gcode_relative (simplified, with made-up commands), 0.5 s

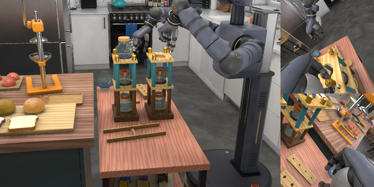R 539 -140 263, 0 0 -100, 94 34 0, 16, tips 15 25 124, 16 69 125, 6 43 74, -10 40 66, -22 39 60. L 466 201 354, 0 1 -100, -19 98 1, 7, tips 15 -30 124, 16 -60 125, 7 -45 62, -10 -43 56, -22 -42 51. Base. Camera 865 1621 699, -17 -92 -36, -98 18 0

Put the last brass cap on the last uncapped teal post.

T1 G91 G1 X0.0 Y0.0 Z0.0 A0.0 B0.0 C0.0 S16.2
T2 G91 G1 X-1.1 Y1.1 Z-7.2 A0.0 B0.0 C0.0 S0.0
